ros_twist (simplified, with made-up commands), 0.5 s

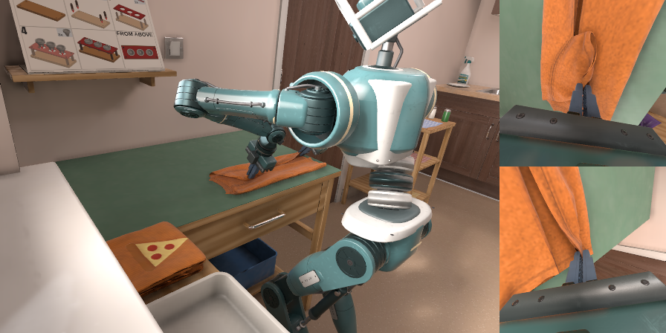R 435 -220 27, 65 -3 -76, 76 -2 65, 3. L 366 132 35, 45 0 -89, -89 4 -45, 4. Base. Camera -424 836 516, 69 -61 -39, -64 -77 7

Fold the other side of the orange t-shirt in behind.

right_twist: {linear: {x: 0.000, y: 0.000, z: 0.000}, angular: {x: 0.00, y: 0.00, z: 0.00}}
right_gripper: {position: 0.024}
left_twist: {linear: {x: 0.000, y: 0.000, z: 0.000}, angular: {x: 0.00, y: 0.00, z: 0.00}}
left_gripper: {position: 0.024}
cmd_vel: {linear: {x: 0.000, y: 0.000}, angular: {z: 0.000}}
